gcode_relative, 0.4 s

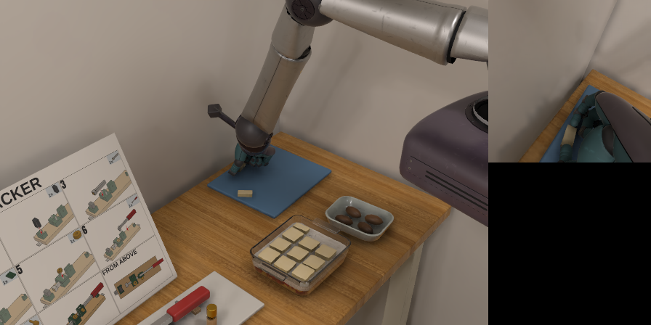R 650 61 10, 32 14 -94, 40 -92 0, 16, tips 17 24 106, 18 67 107, 6 44 74, -10 40 66, -21 39 59. Camera -406 953 935, 63 -54 -55, -64 -77 3

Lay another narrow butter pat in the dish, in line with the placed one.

G91 G1 X0.0 Y0.0 Z0.0 A0.0 B0.0 C0.0 S12.4
M100 (thumb) 0.4 2.9 0.0
M100 (index) 0.2 -2.8 0.3
M100 (middle) 0.0 0.1 -4.1
M100 (ring) 0.1 0.9 -3.4
M100 (little) -0.3 1.1 -3.2
